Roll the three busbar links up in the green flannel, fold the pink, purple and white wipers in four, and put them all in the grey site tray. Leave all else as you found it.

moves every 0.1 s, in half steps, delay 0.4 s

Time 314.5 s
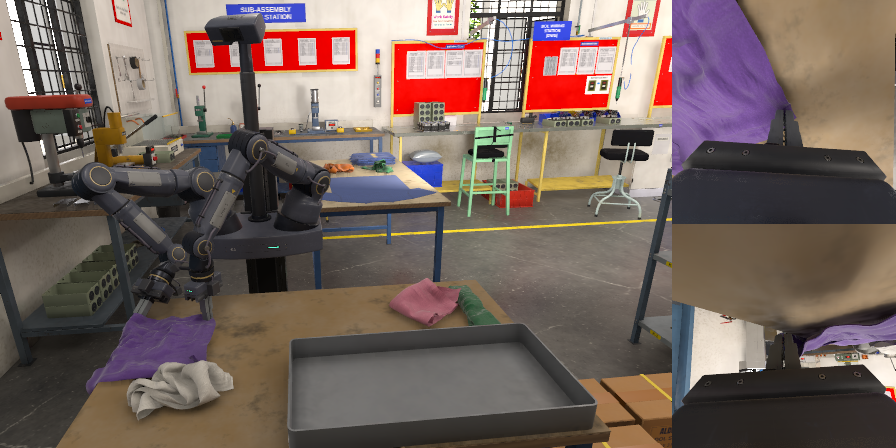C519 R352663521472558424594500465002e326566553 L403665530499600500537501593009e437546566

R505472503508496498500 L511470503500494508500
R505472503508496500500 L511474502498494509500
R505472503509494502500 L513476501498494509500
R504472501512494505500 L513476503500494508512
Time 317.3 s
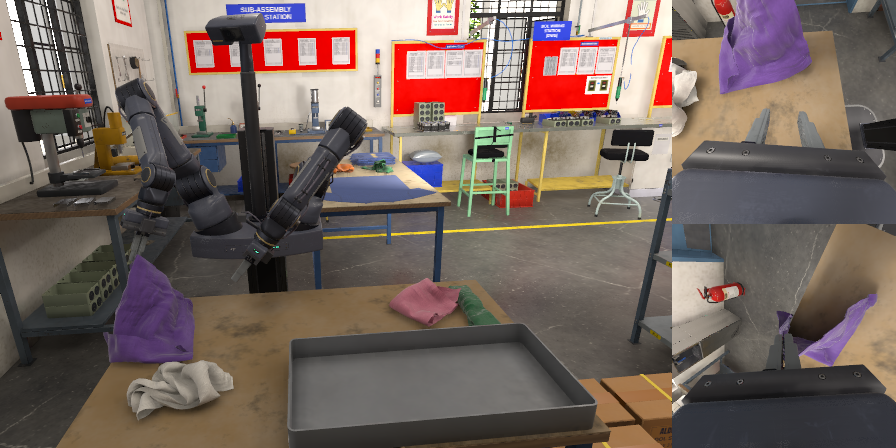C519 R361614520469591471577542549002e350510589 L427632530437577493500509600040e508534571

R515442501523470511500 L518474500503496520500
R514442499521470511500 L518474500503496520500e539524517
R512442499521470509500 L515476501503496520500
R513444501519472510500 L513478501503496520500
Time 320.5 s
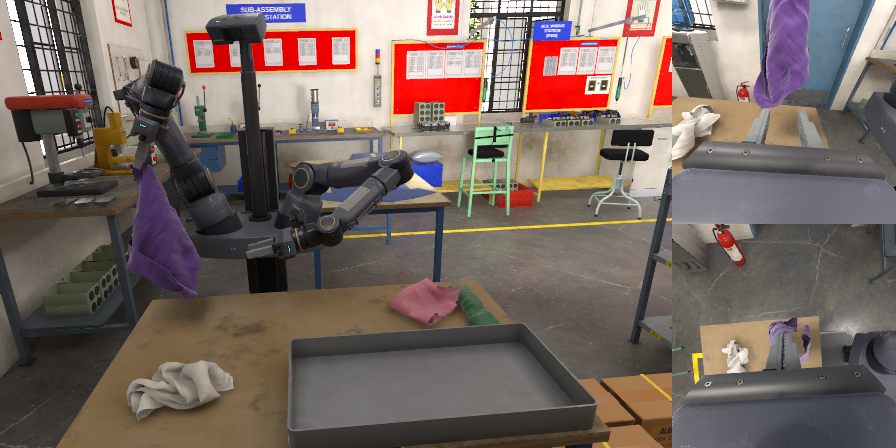C519 R375551519458591496489500599002e356509586 L437613529403521489489500599040e545567585

hold
hold
hold
hold
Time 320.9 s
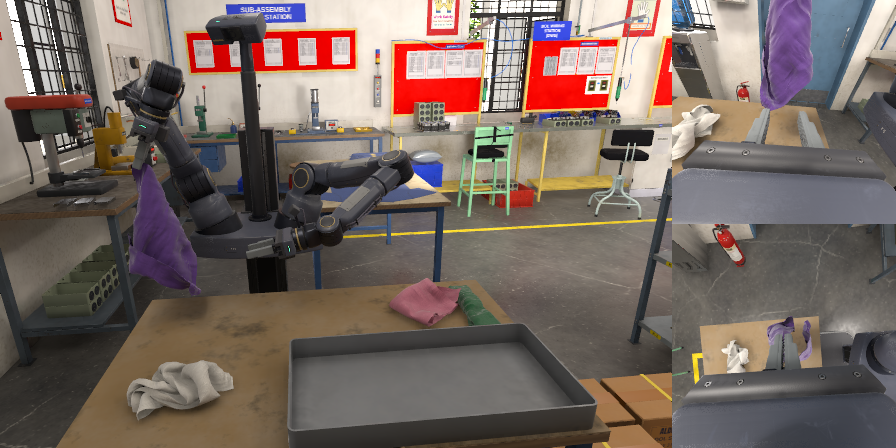C519 R375551520458591496489500599002e356509587 L437613529403521489489500599040e545567585

hold
hold
hold
hold
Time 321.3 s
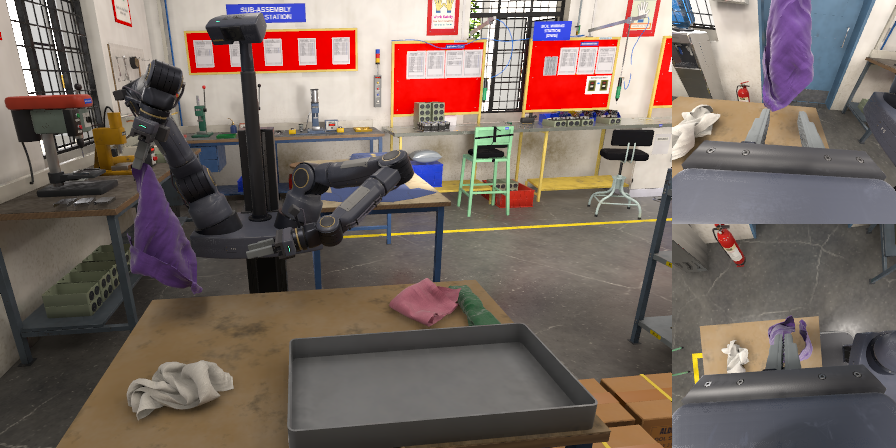C519 R375551520458591496489500599002e356509587 L437613529403521489489500599040e545567585

hold
hold
hold
hold
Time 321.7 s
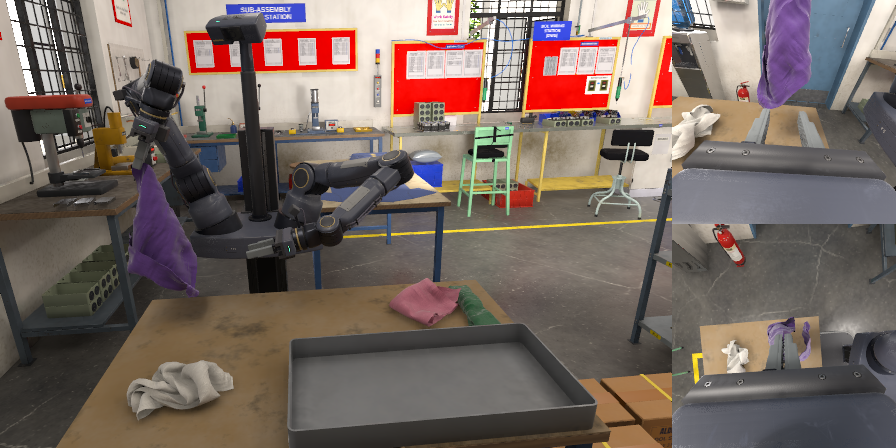C519 R375551520458591496489500599002e356509587 L437613529403521489489500599040e545567585

hold
hold
hold
hold
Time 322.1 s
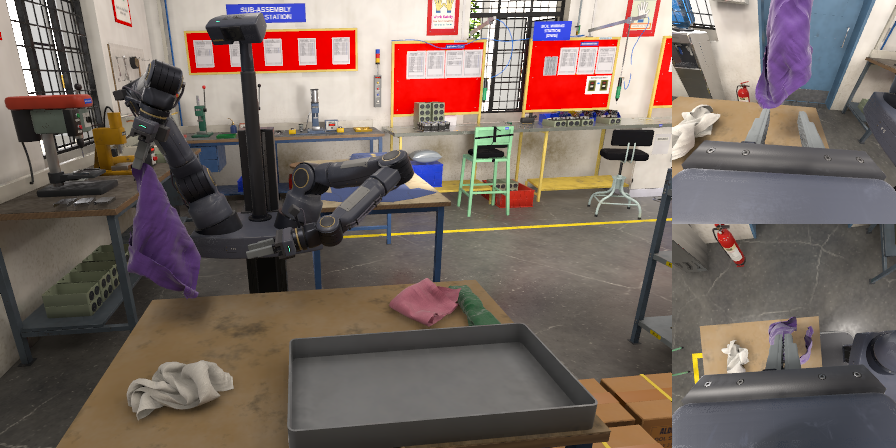C519 R375551520458591496489500599002e356509587 L437613529403521489489500599040e545567585

hold
hold
hold
hold
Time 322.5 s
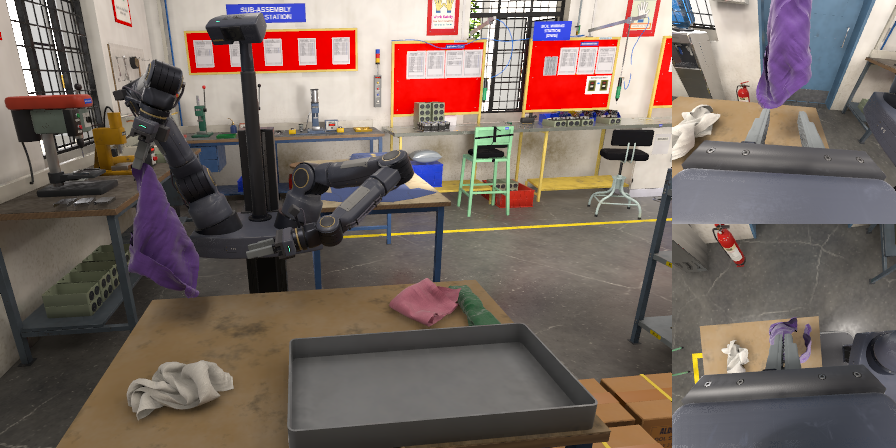C519 R375551520458591496489500599002e356509587 L437613529403521489489500599040e545567585

hold
hold
hold
hold
